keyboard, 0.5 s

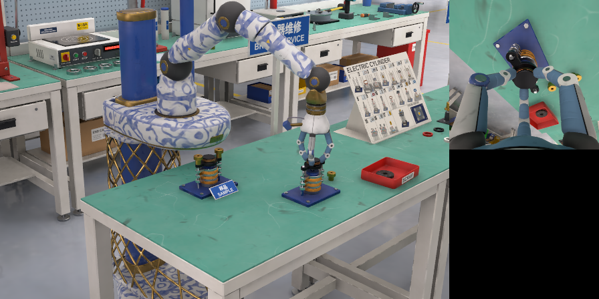R 279 724 1857, 0 100 0, 29 0 96, 35, tips 0 -23 145, 23 13 146, -24 13 146. Base. Camera 848, 0 35 94, 100 -1 0

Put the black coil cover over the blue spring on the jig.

> f12 s1 x15
